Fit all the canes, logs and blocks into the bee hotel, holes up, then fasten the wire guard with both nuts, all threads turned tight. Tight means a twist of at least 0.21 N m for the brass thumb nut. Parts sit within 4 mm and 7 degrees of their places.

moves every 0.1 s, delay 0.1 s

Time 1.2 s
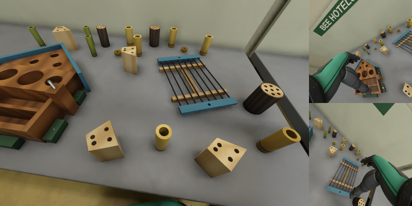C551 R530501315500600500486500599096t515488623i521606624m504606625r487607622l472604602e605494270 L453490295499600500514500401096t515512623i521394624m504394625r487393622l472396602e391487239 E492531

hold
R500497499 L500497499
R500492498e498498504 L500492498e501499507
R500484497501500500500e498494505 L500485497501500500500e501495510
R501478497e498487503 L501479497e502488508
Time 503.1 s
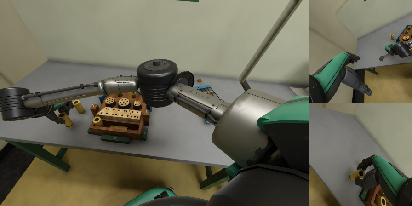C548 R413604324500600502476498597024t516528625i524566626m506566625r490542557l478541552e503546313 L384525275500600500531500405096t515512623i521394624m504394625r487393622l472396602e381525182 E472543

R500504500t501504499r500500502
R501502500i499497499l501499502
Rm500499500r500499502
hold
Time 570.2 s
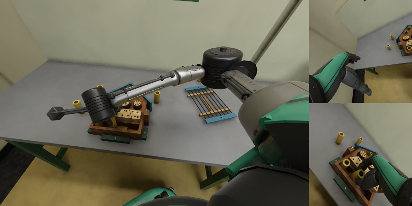C548 R461599321500600501476499597024t516528624i524566626m506566625r490542558l478541552e546544329 L384525275500600500531500405096t515512623i521394624m504394625r487393622l472396602e381525182 E472543

hold
hold
R501496500
R501489500t500505498i500497499m500499500
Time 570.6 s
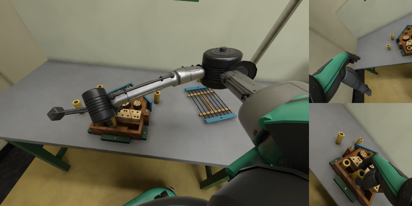C548 R461599321500600501476499597024t515528625i524566626m506566625r490542558l478541552e546544329 L384525275500600500531500405096t515512623i521394624m504394625r487393622l472396602e381525182 E472543

R500481500t500504499r500500501l500500501
R500477500
R500481500t501506498m500498499r500500502l501499502
R500488500t501508498i499496499m500497499r501500500l501500500
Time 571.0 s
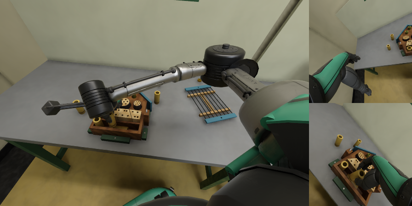C548 R461593321500600501476499597024t515527624i524566625m506567625r490542558l478541553e547542329 L384525275500600500531500405096t515512623i521394624m504394625r487393622l472396602e381525182 E472543

R500494500r500500499
Rt501510498i499494499m500496499r500501498l500501498
R500498500t501512497m500495498r499501498
Ri499493498r500501498
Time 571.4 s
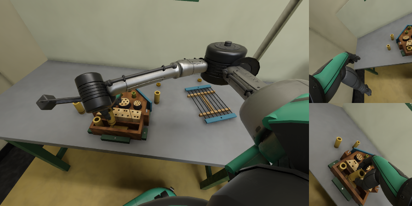C548 R461590321500600501476499597023t515528624i524566625m506567625r490542558l479541553e547540330 L384525275500600500531500405096t515512623i521394624m504394625r487393622l472396602e381525182 E472543

Rt501510497m500495499l500500499
Rt501509498i499494498m500496499
Ri499495499
Rm500497499
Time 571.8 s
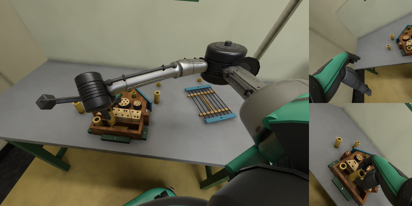C548 R461590321500600501476499597023t515528624i524566625m506566625r490543556l478541551e547540330 L384525275500600500531500405096t515512623i521394624m504394625r487393622l472396602e381525182 E472543

R500498499
R500491499t501509498
R498482500t501508498e497490501
R486471501t501507498m500497499e486484501
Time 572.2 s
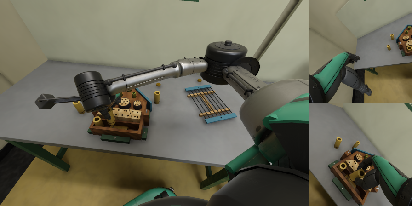C548 R461588321500600501476499597023t515528624i524566625m506566625r490543556l478541551e547540330 L384525275500600500531500405096t515512623i521394624m504394625r487393622l472396602e381525182 E472543

R471465502i499495499
R452472503
R439486503t501509498
R432497503501500500500e440495483
